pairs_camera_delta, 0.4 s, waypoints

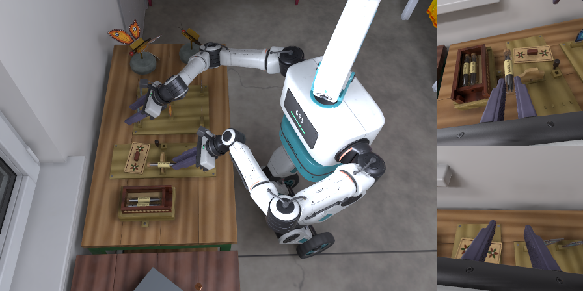R -323 -116 1406, -71 30 64, 13 -83 54, 57. L -149 64 1362, -76 33 56, 4 -84 54, 18. Base. Camera 1317, 2 -54 -84

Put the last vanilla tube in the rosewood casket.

R: position x=+0 y=+0 z=+1 | L: position x=-57 y=+65 z=-43 rotation rx=-0.2 ry=+3.6 rz=+0.4 grip=-3 | base forward=+0 left=+0 turn_left=+0.0
